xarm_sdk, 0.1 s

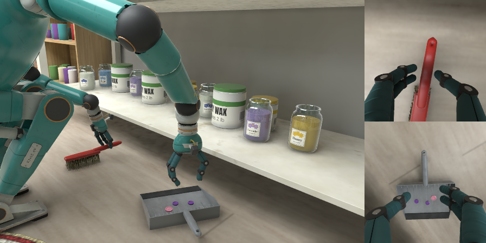R 414 -510 180, -3 -7 -100, -89 46 0, 58, tips 0 -38 146, 12 36 147, -12 38 147. L 495 115 75, 30 3 -95, 2 -100 -2, 35, tips 0 27 146, 12 -24 147, -12 -26 146. Camera -159 -1048 628, 67 67 -32, 71 -71 2
right.set_servo_cartesian([414.0, -509.8, 179.5, -179.8, -4.1, -117.6])
right.set_gripper_position(392)
right.move_thumb(0.0, -38.1, 145.8)
right.move_index(11.5, 36.4, 147.0)
right.move_middle(-11.5, 37.8, 146.8)
left.set_servo_cartesian([494.8, 115.1, 74.7, -178.9, -17.3, 1.0])
left.set_gripper_position(235)
left.move_thumb(0.0, 26.9, 145.8)
left.move_index(11.5, -24.4, 146.7)
left.move_middle(-11.5, -25.8, 146.4)

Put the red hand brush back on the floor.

right.set_servo_cartesian([413.8, -510.0, 182.6, -180.2, -3.9, -117.7])
right.set_gripper_position(394)
right.move_thumb(0.0, -38.4, 145.8)
right.move_index(11.5, 36.7, 147.0)
right.move_middle(-11.5, 37.2, 146.8)
left.set_servo_cartesian([484.0, 114.2, 110.2, -178.8, -17.3, 1.0])
left.set_gripper_position(391)
left.move_thumb(0.0, 38.2, 145.6)
left.move_index(11.5, -37.0, 146.7)
left.move_middle(-11.5, -37.3, 146.3)
